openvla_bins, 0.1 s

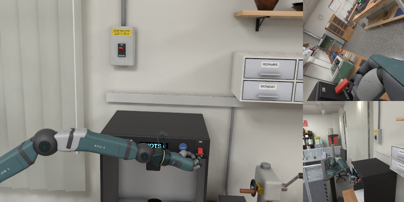R 193 224 1312, 72 -13 68, 61 57 -55, 0, tips 21 44 81, 17 48 124, 6 44 74. Camera 1814, 2 -98 -22

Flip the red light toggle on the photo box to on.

128 124 126 128 128 128 0 128 128 128 128 128 128 128 128 128
